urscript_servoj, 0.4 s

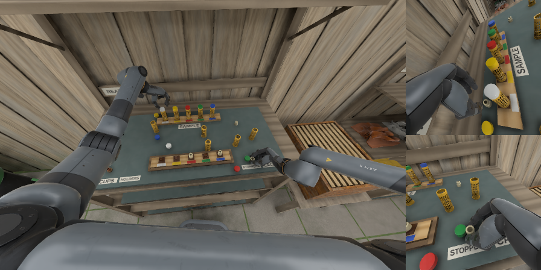R joints 17 91 -53 121 -150 17 -70, 434 -223 33, 10 63 -77, 94 -32 -14, 6, tips 17 30 124, 25 61 125, 6 44 75, -13 40 67. L joints 48 28 -8 56 57 -76 -46, 718 269 102, -1 -1 -100, -64 77 0, 30, tips 17 -24 123, 26 -70 124, 6 -70 125, -13 -40 67. Torso joints 735. Base. Head 3 53. Camera 124 4 621, 60 3 -80, 5 -100 0
servoj([0.2951, 1.5864, -0.9271, 2.1096, -2.6116, 0.2909, -1.2229]) # right
rq_move(239) # right
set_thumb([0.017, 0.030, 0.124]) # right
set_index([0.025, 0.061, 0.125]) # right
set_middle([0.006, 0.044, 0.075]) # right
set_ring([-0.013, 0.040, 0.067]) # right
servoj([0.8363, 0.4805, -0.1324, 0.9715, 1.0011, -1.3345, -0.8055]) # left
rq_move(175) # left
set_thumb([0.017, -0.024, 0.123]) # left
set_index([0.026, -0.070, 0.124]) # left
set_middle([0.006, -0.070, 0.125]) # left
set_ring([-0.013, -0.040, 0.067]) # left
set_torso([0.735])
set_base([0.000, 0.000, 0.0000])
set_head([0.0543, 0.9245])

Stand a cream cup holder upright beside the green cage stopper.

servoj([0.3238, 1.6245, -0.9355, 2.1365, -2.5640, 0.2977, -1.2374]) # right
rq_move(255) # right
set_thumb([0.018, 0.038, 0.122]) # right
set_index([0.024, 0.053, 0.123]) # right
set_middle([0.006, 0.044, 0.072]) # right
set_ring([-0.013, 0.040, 0.064]) # right
servoj([0.8354, 0.4809, -0.1319, 0.9727, 1.0014, -1.3348, -0.8056]) # left
rq_move(176) # left
set_middle([0.006, -0.071, 0.124]) # left
set_head([0.0572, 0.9242])
